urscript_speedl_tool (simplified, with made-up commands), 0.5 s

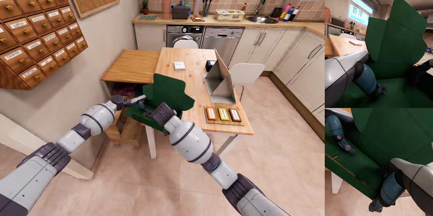R 44 646 431, 6 99 -10, 39 7 92, 102, tips 21 -3 153, 30 119 155, 8 120 155. L -66 656 596, 77 59 -25, -47 26 -84, 55, tips 24 -22 154, 29 -90 155, 5 -105 154. Base. Head 4 48. Camera 1425, 0 74 67, 100 0 0

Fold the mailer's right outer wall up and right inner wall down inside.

right: speedl(in_tool([0.009, 0.005, 0.004, -0.02, 0.04, -0.33]), a=5)
right: rq_move(39)
right: set_thumb([0.000, 0.000, 0.000])
right: set_index([0.000, 0.000, 0.000])
right: set_middle([-0.003, -0.002, 0.000])
left: speedl(in_tool([-0.001, 0.000, -0.001, 0.02, -0.01, -0.03]), a=5)
left: rq_move(120)
left: set_thumb([0.000, 0.000, 0.000])
left: set_index([0.000, 0.000, 0.000])
left: set_middle([0.000, 0.000, 0.000])
set_base([0.000, 0.000, 0.000])
set_head([0.00, 0.00])
